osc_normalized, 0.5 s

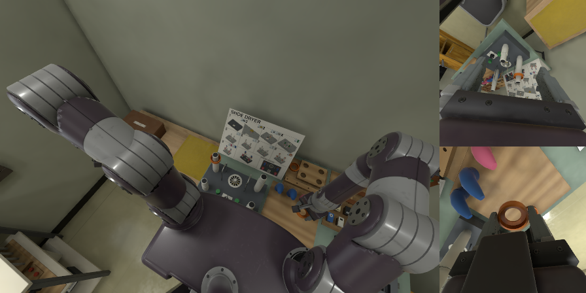R 319 -227 170, 1 -2 -100, -64 -77 1, 55. L 145 436 353, 25 -37 -90, 82 57 -1, 94. Base. Camera 3 32 984, 47 24 -85, 45 -89 0

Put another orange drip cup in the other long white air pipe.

[0.130, 0.566, 0.341, 0.008, -0.003, 0.114, 0.05, 0.000, 0.003, -0.001, 0.000, 0.000, 0.000, -1.00, 0.000, 0.000, 0.000]
